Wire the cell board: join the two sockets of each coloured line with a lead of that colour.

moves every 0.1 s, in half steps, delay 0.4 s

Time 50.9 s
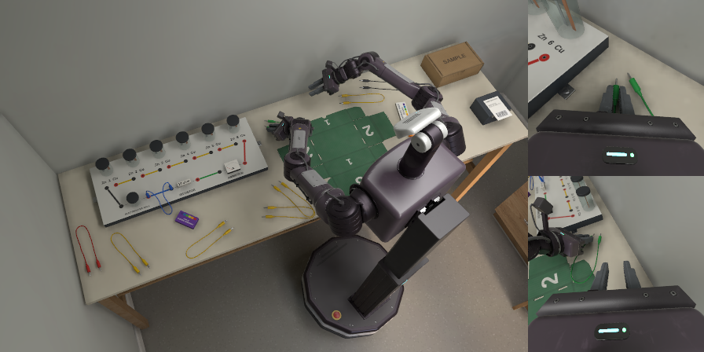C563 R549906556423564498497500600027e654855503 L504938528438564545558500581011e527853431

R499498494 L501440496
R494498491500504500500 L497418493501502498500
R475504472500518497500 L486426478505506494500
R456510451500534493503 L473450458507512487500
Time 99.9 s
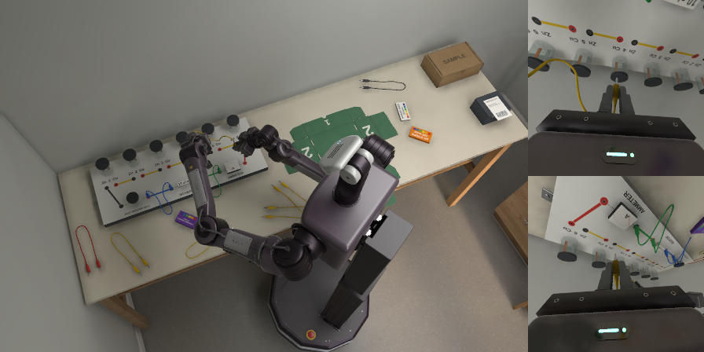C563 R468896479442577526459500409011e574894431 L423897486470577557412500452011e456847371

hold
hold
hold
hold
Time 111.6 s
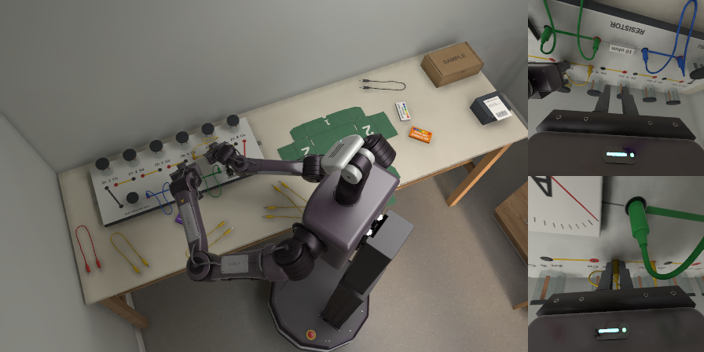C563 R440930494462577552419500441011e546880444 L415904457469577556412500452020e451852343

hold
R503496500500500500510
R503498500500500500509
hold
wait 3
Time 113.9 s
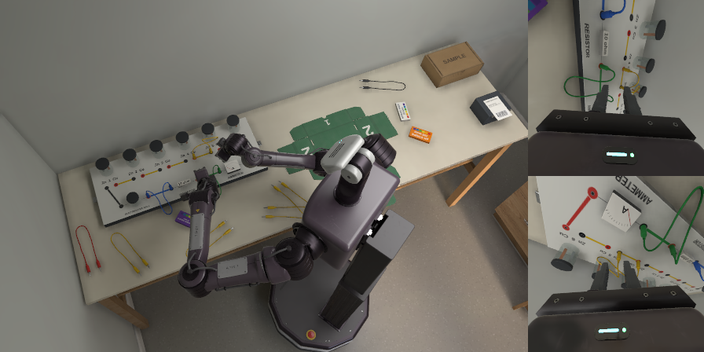C563 R456908482469588535456519412027e558884451 L437905451475570567492430571027e447839330

R518494491490432478500 L545502489485572571500e496478498
R510498497490446485500 L541502490487570570500
R504498499492464491500 L535500490487562564500
R503498500496480495500 L523500494493540542500
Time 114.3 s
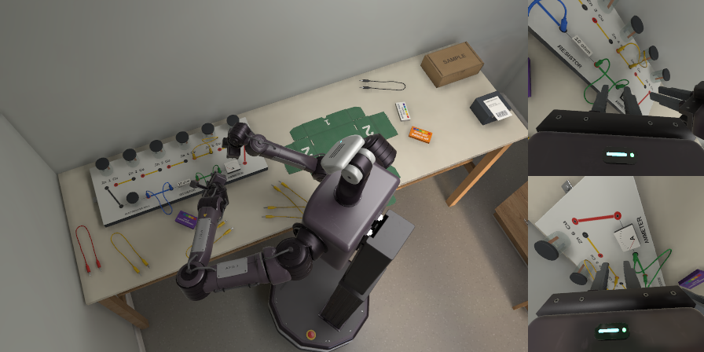C563 R463906478478597513511516402027e556885444 L447906448478567571565456562027e446834327

R503498500 L513500497495520519500
L507498499498508507500
hold
hold
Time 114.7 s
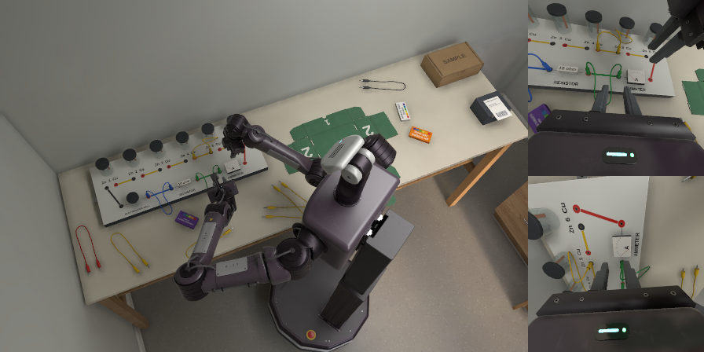C563 R464906478484599502541509409027e550883441 L454907446481564574596497527027e445831327

hold
B497502503
B489508511
B478517521
B468526531
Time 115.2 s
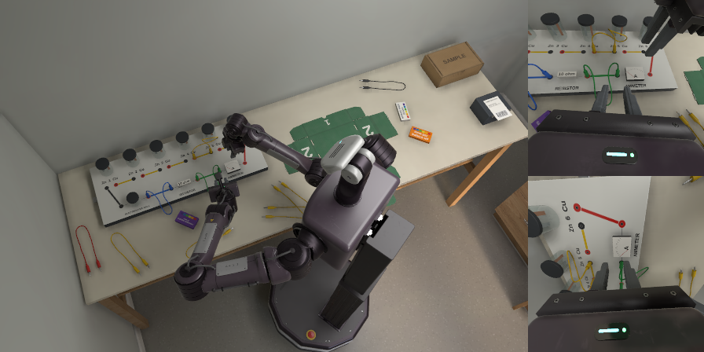C563 R464906478484599502541509409027e550883441 L454906446482564574597500524027e445830327

B460531539
B455534544
B454535545
B456533542
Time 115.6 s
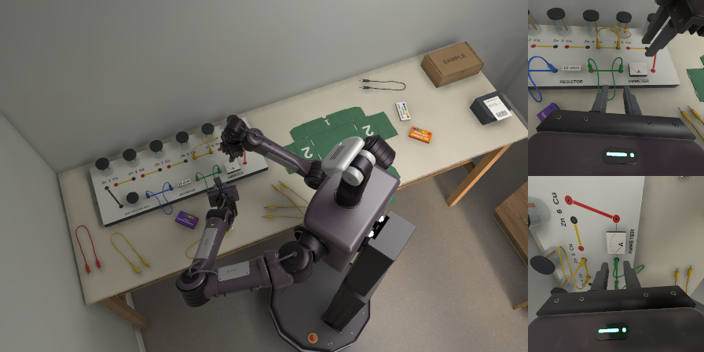C563 R461907467484599500545508411027e549884429 L453907435478565573596500528027e451830308

B462529537
B470523530
B480515520
B491506509
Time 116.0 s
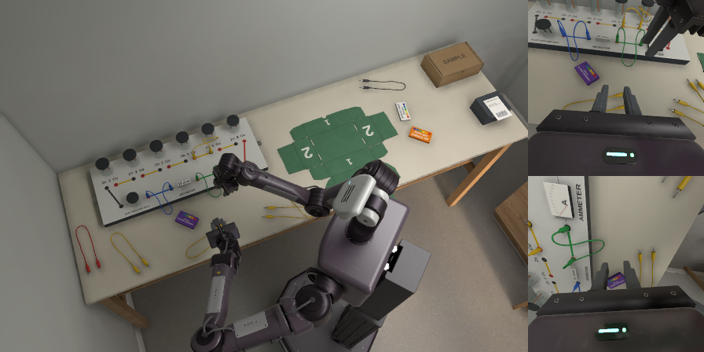C563 R456906424484599500557509418027e548883402 L452906391469564570591500541027e467830269

hold
hold
hold
hold
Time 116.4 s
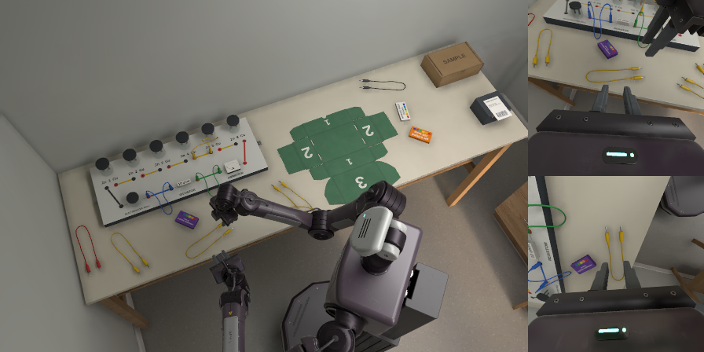C563 R456906401484599498563509423027e549883389 L455906367463564567587500548027e477831251

hold
hold
hold
hold
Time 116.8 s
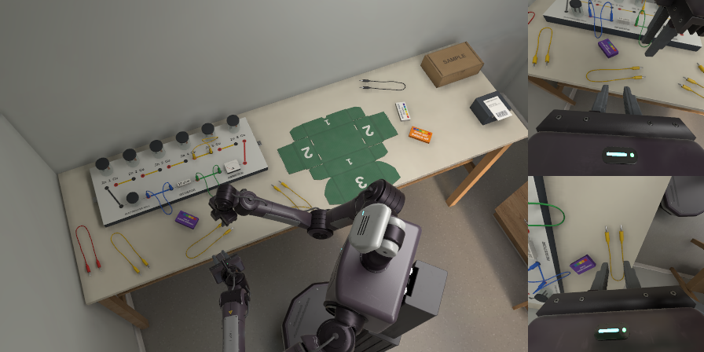C563 R455907403484599497563508423027e549883389 L454907370463565567588500548027e477831252

hold
R503512501500500496500
R505528498501500488500
R505554496503500481500
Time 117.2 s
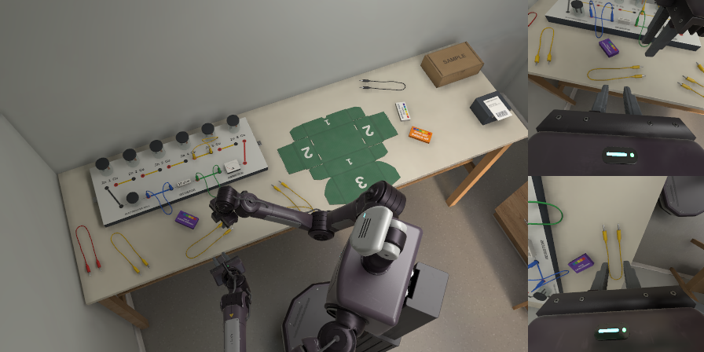C563 R456906402484599498563509423027e549883389 L455906368463564567587500548027e477830251

R503576497504500479500
R502568499502500484500
R503548501
R503522501
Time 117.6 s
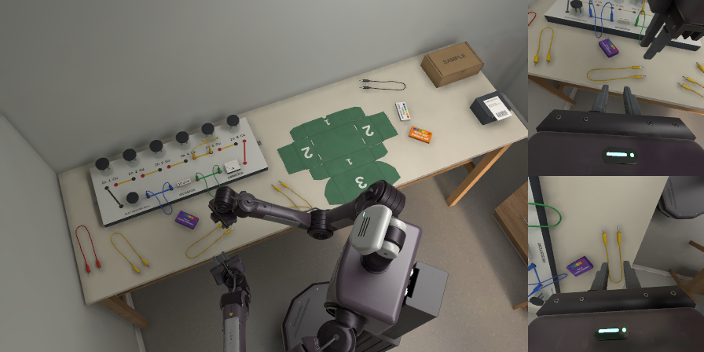C563 R456911402490599499563505423027e547882390 L455906369463564567588500548027e477830251

R504506500500500500500
R504500500
hold
hold
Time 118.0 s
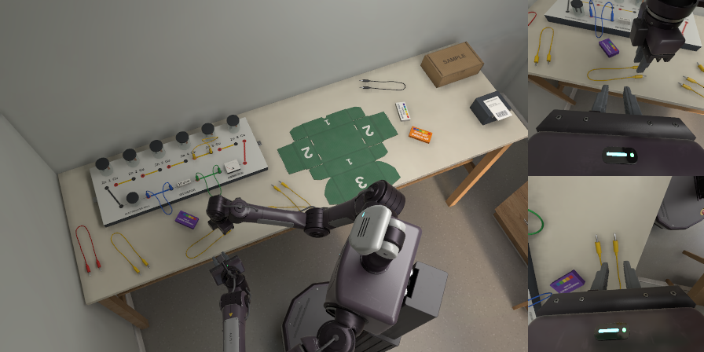C563 R456925401500600500564500423027e546881390 L455907369463564567588500548027e477830251

hold
R509502505
R515510509500502500500
R521530513
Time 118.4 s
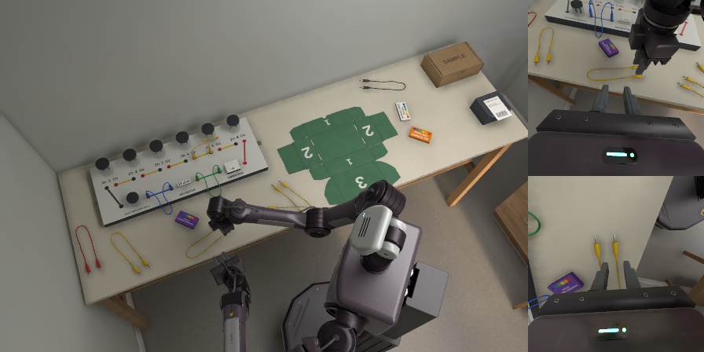C563 R456925401500600500564500423027e546881390 L455906369463564567588500548027e477830251

R522546514
R516554511
R509552505
R505534502
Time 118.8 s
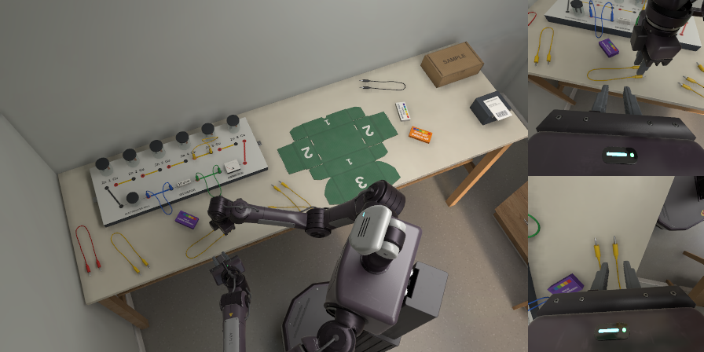C563 R457927402500600500563500422027e548882391 L455906369463564567588500548027e477830251

R503516501501500502473
hold
hold
hold
